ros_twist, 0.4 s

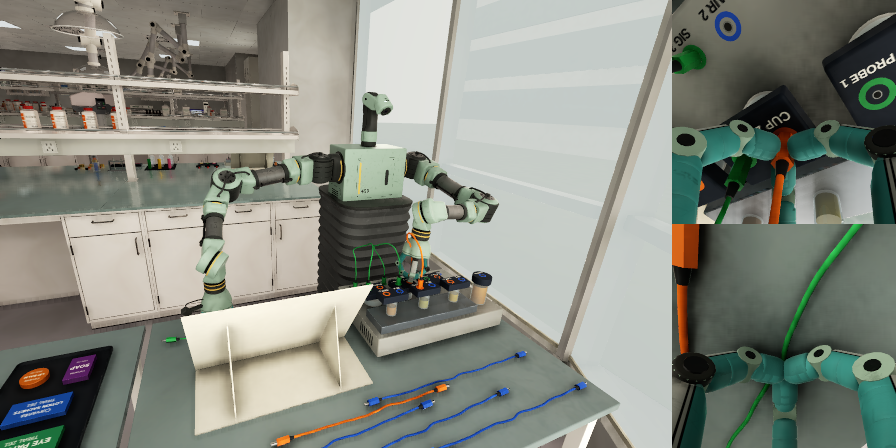R 344 -636 0, 0 0 -100, -100 7 0, 0, tips 0 -7 133, 7 4 133, -6 4 133. L 435 -24 126, 1 -12 -99, 8 99 -12, 8, tips 0 12 130, 9 -6 131, -11 -7 131. Base. Camera 1248 -634 658, -87 36 -33, 37 93 4

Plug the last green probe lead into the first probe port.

right_twist: {linear: {x: 0.000, y: -0.002, z: 0.119}, angular: {x: 0.01, y: 0.01, z: -0.03}}
right_gripper: {position: 0.015}
right_thumb: {thumb_x: 0.000, thumb_y: 0.000, thumb_z: 0.000}
right_index: {index_x: 0.000, index_y: 0.000, index_z: 0.000}
right_middle: {middle_x: 0.000, middle_y: 0.000, middle_z: 0.000}
left_twist: {linear: {x: 0.000, y: 0.000, z: 0.008}, angular: {x: 0.00, y: 0.00, z: 0.00}}
left_gripper: {position: 0.018}
left_thumb: {thumb_x: 0.000, thumb_y: 0.018, thumb_z: 0.006}
left_index: {index_x: 0.024, index_y: -0.013, index_z: 0.008}
left_middle: {middle_x: -0.027, middle_y: -0.014, middle_z: 0.008}
cmd_vel: {linear: {x: 0.000, y: 0.000}, angular: {z: 0.000}}
